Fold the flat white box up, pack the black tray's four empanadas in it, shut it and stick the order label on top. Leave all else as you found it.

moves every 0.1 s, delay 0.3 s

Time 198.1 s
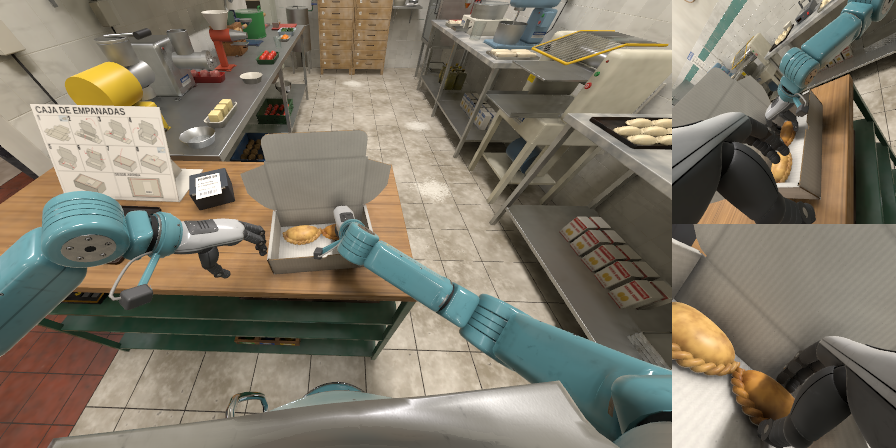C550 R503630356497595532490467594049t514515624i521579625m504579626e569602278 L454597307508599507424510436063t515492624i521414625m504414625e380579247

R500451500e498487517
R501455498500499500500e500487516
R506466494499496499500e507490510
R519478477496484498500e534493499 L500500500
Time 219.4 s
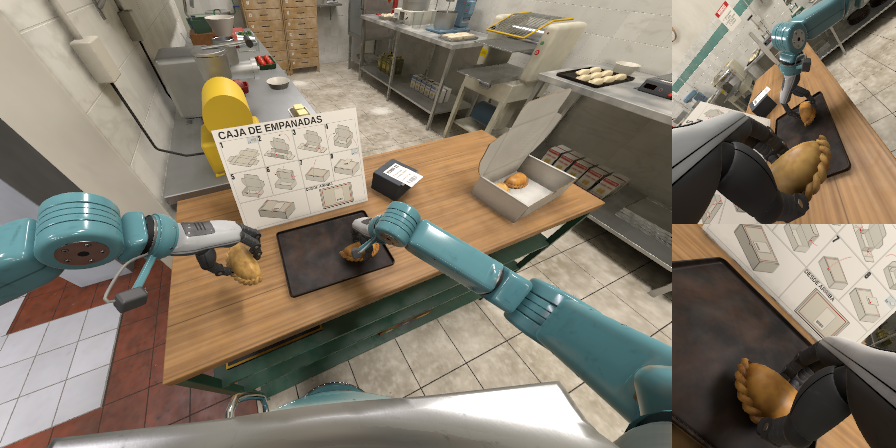C550 R518633339502600494466507594043t516518624i521576626m504575625e587594281 L453597306508599507424510436043t514481624i522423626m504423625e371559247

R500470500
R500462500e501487514
R502460496500499500500t499508499i501495499m500496499
R506462489501495501500
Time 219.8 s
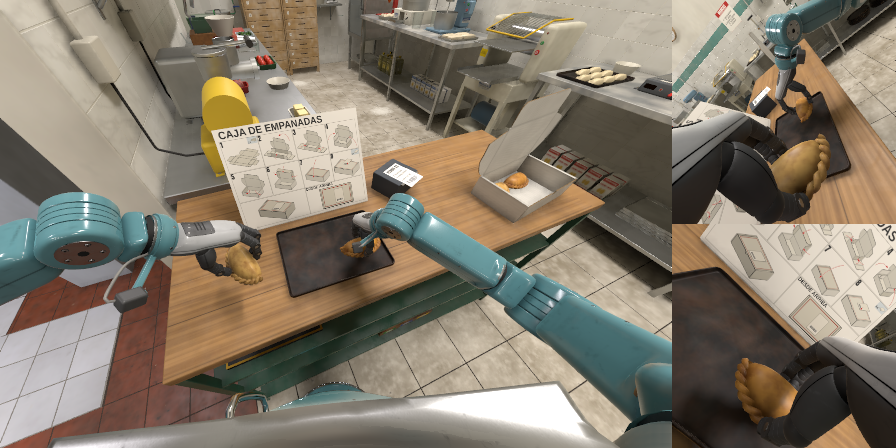C550 R518624339502600494466507594042t516518624i521576626m504575625e587592283 L453597306508599507424510436043t515481624i521424625m504424625e371559247

R513466477503483503500
R520471467505471504500
R525476460506465505500
R525479457506464506500
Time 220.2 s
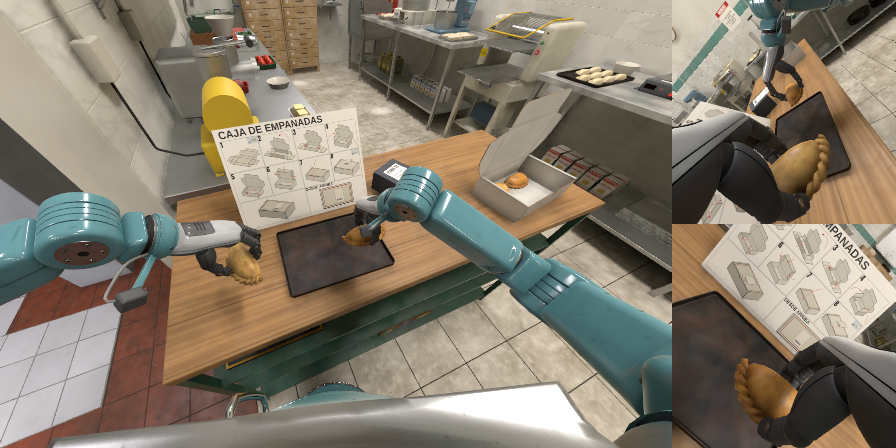C550 R521608334501600496456504590042t515518624i522575625m504575625e593587285 L453597306508599507424510436043t515481624i521424625m504424625e371559247

R521483463505470505500
R516487472504478504500
R508493485502487502500
R503498495
